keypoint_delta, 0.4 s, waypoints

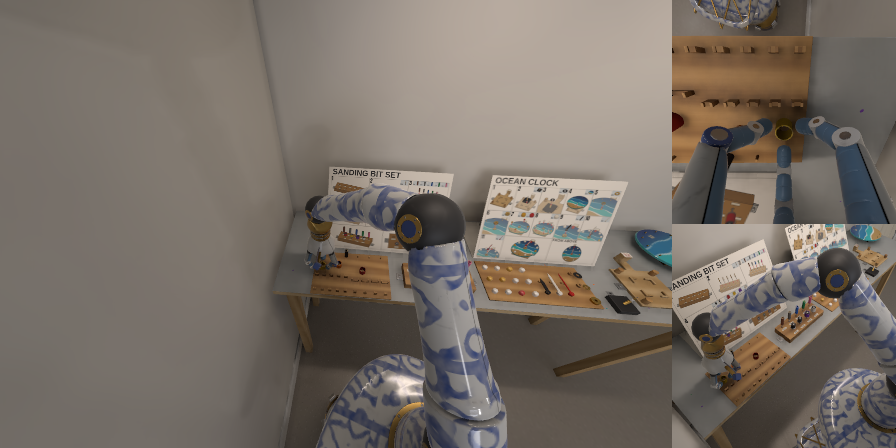R -48 658 442, -1 100 0, -82 -1 57, 32, tips 0 -24 146, 21 12 147, -21 12 147. Base. Camera 1541, 0 72 69, 100 0 0

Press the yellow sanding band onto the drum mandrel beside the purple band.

R500510500503501497496501502t500500500i500500500m500500500 B500500500
